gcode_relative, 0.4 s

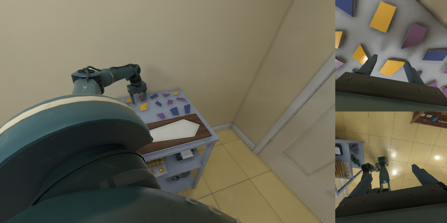R 318 -267 296, 0 0 -100, 0 -100 0, 110. L 344 704 46, 1 0 -100, 100 -5 1, 74. Base. Head 52 40. Camera 81 66 502, 48 60 -64, 78 -62 0

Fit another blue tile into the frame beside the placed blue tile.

M100 (base) 89.2 28.3 -1.0
